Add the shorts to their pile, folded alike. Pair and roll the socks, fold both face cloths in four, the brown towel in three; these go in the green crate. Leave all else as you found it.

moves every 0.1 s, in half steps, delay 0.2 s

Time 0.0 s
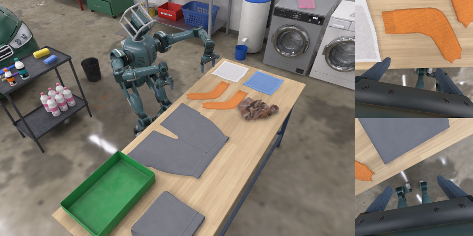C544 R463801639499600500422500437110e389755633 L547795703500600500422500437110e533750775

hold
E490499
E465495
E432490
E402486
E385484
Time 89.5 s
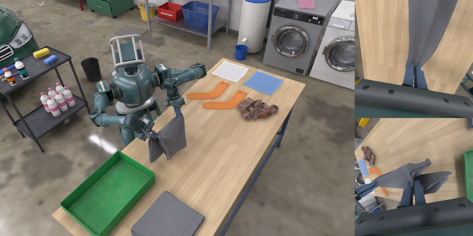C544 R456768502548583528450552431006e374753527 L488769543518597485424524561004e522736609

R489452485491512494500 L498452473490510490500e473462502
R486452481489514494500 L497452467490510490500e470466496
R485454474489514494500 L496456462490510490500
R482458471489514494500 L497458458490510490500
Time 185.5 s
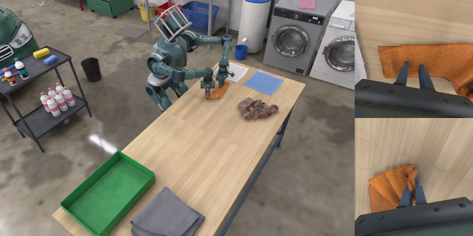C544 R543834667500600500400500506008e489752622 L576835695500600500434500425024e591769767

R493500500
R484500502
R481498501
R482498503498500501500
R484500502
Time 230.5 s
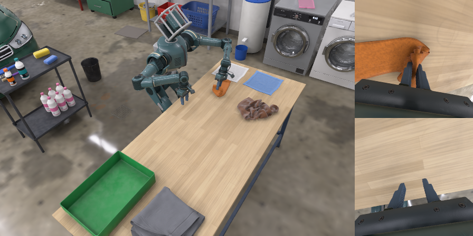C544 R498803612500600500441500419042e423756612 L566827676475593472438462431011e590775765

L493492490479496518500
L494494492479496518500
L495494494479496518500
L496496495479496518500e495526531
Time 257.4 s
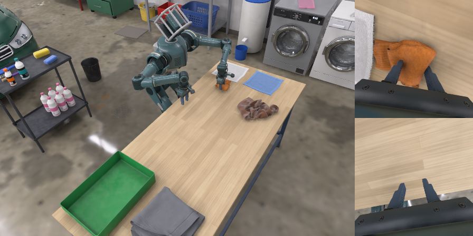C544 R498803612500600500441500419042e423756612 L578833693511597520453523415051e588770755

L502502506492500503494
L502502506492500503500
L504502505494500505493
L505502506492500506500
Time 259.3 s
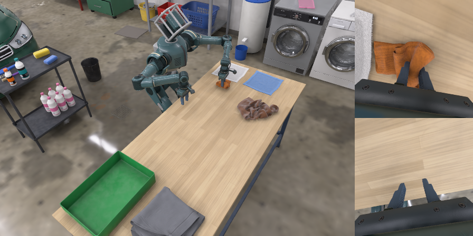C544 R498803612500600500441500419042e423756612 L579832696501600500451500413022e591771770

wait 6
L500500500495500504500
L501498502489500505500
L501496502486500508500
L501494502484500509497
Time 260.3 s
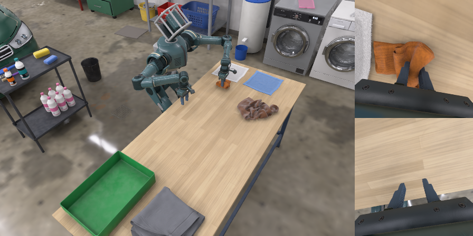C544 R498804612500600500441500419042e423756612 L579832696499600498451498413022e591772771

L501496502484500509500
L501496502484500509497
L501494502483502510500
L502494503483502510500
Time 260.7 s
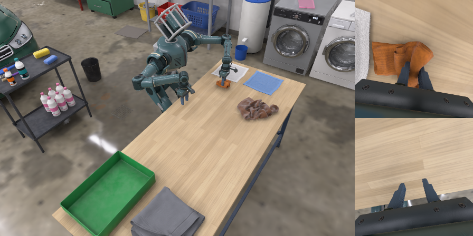C544 R498803612500600500441500419042e423756612 L580831697493599486452485414019e591773778

L502494503481500511500
L501494504479498513500
L501494504477498512496
L502494503475498513509
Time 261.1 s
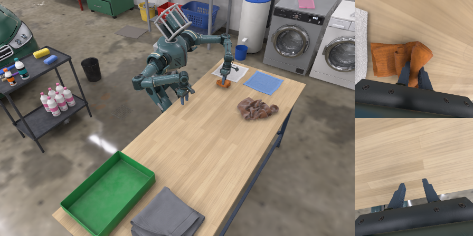C544 R498804612500600500441500419042e423756612 L580830697485595473453469417019e591776786

L502494503477500512500
L501498502486500508500
hold
hold
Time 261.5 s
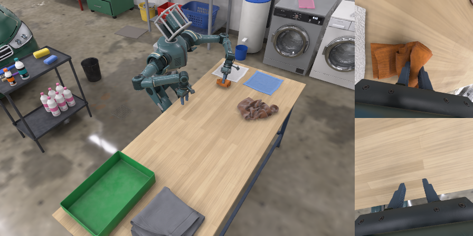C544 R498803612500600500441500419042e423756612 L580829698477588457458452423019e588779796

hold
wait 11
L501498502495500504496
L501498502491500504504
L502498503488498507500
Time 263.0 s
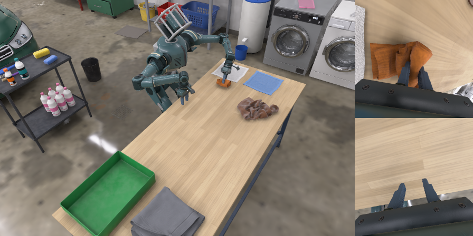C544 R498804612500600500441500419042e423756612 L580829698477587457458451424019e588779797

L502498503486498508506
L504498505484500509500
L504498505483500510500
L504498505483498510500
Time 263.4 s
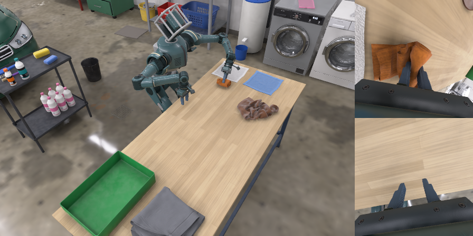C544 R498804612500600500441500419042e423756612 L581828699473582450461443428016e587781801

L503500508481498509500
L503502508480498510500
L503502508483498510500
L505500506484500509500
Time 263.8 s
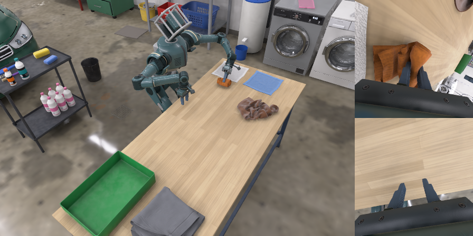C544 R498804612500600500441500419042e423756612 L581828700468573439466431436016e584783807

L504500505486500508500
hold
L501500502
hold
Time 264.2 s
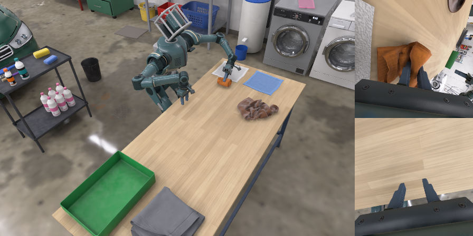C544 R498804612500600500441500419042e423756612 L582828701464563431471422444016e582785811

hold
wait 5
L500500500497500500509
L500500500497500500510
L500500503500500500500
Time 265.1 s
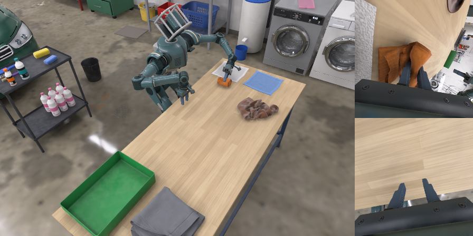C544 R498804612500600500441500419042e423756612 L582828702464562430472421445016e581785812

L501500504500500500494
hold
L502500503
L502498503500500500503
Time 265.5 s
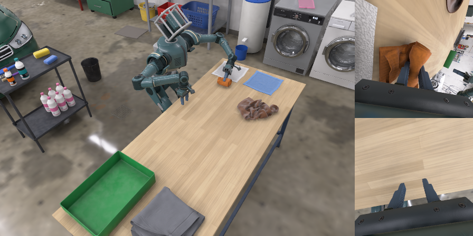C544 R498804612500600500441500419042e423756612 L582828702464561430472421446020e581785812

L502498506500500500504
L503498508
L504498509
L507498512
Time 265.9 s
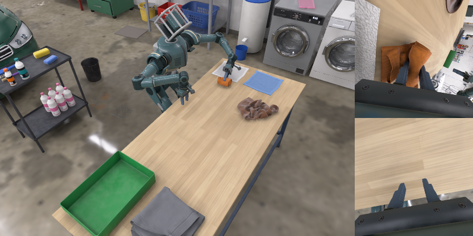C544 R498804612500600500441500419042e423756612 L583828703464561430472421446025e581785813

L508498514
L509496516
L510496517
L510496520
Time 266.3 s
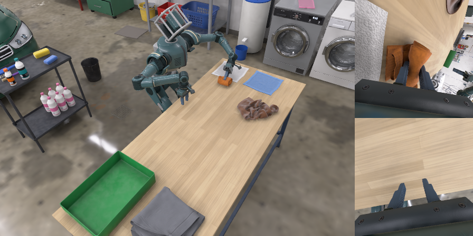C544 R498804612500600500441500419042e423756612 L584827706464561430472421446025e580785815

L509494519502500499503
L508492514504502499500
L509490513508502497505
L509486513511502495500
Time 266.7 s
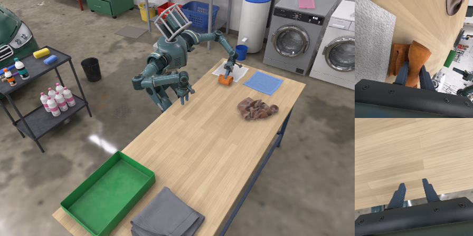C544 R498803612500600500441500419042e423756612 L586826710464562430471421445028e579783818

L505482514514502492500
L505478511514502492500
L504478509514502492505
L505480506516504491500
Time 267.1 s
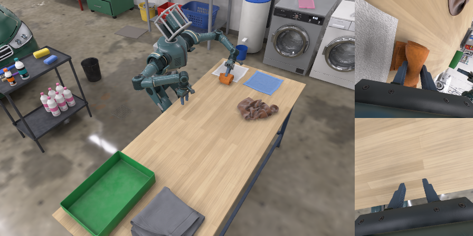C544 R498804612500600500441500419042e423756612 L588823713466569436467428439031e579781818

L502482503517504490500
L500486500522504486500e517480475
L497488500527504483504e519482469
L500488500529504482500e520484463
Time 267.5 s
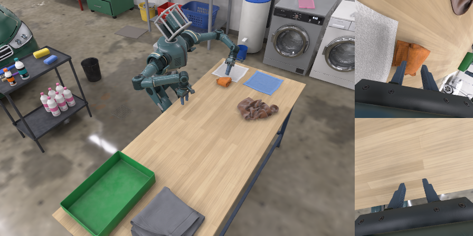C544 R498804612500600500441500419042e423756612 L589819714470579446461438432036e581779815

L500490500529504482500
L499490498527504483500
L498490497527504483503
L500492497525502484500
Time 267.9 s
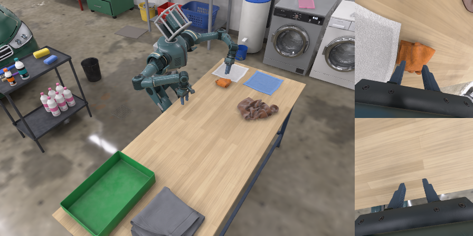C544 R498803612500600500441500419042e423756612 L588816714480592465452460422040e585775808

L500492497524502485500
L498492497524504485500
L496494495524504485503
L495496494522502486500
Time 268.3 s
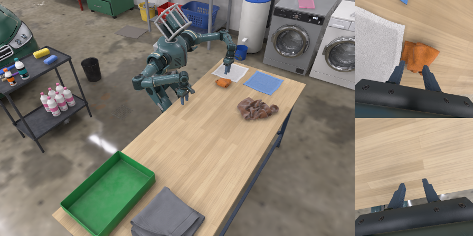C544 R498803612500600500441500419042e423756612 L588814713491598484446481418043e589772798

L495496494519502489500
L498496497511502495500
hold
L500500500500500500500
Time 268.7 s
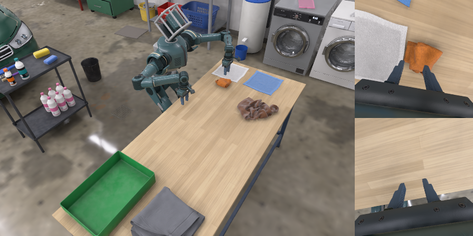C544 R498804612500600500441500419042e423756612 L587813712500600499444499417046e591768787

hold
hold
B500502500
B499505500
B499509500
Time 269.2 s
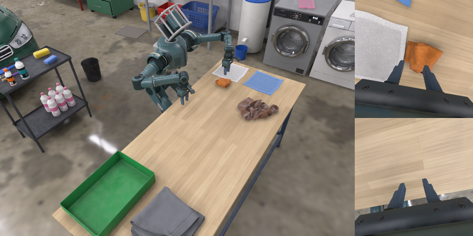C544 R498804612500600500441500419042e423756612 L587813712500600499444500417046e591768787

B499513500
B498517499
B497520499
B497523499
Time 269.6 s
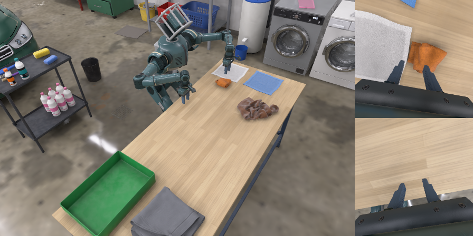C544 R500804616500600500441500419042e424756615 L590813716500600499444500417046e593768790

B497527500
B497529500
B496531499
B496533499
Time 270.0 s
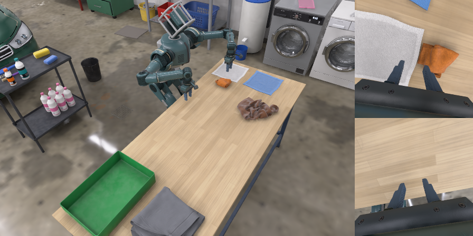C544 R506804627500600500441500420042e431756626 L596813726500600499443499418046e599768801

B496535499
B496537499
B496538499
B495538499
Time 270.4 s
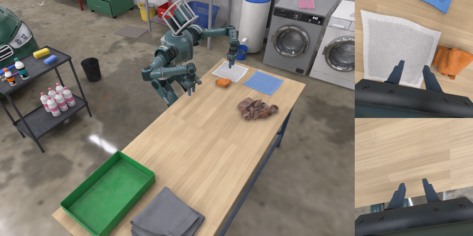C544 R512804638500600500440500420042e436756636 L602813737500600499443499418046e605768810

B495538499
B496538499
B496539499
B496537499
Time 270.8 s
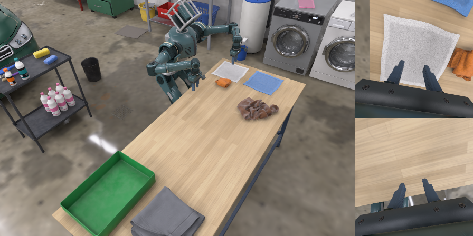C544 R520804652500600500440500420042e444756651 L610813752500600499443500418046e613768825

B495537499
B496534499
B496532499
B497530499
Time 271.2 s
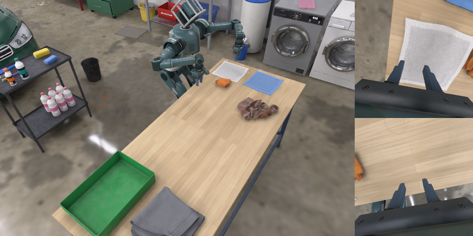C544 R527803667500600500440500420042e452756665 L618813766500600499443499418046e622768839

B497528500
B497525500
B497522499
B497519499
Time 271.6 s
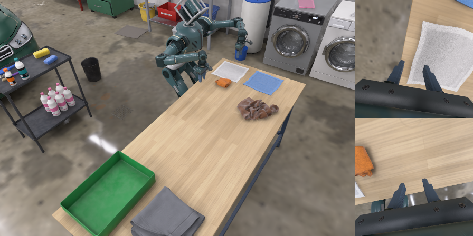C544 R534803678500600500440500420042e458756677 L625813776500600499443499418046e629768850

B498516500
B499512500
B499508500
B500504500
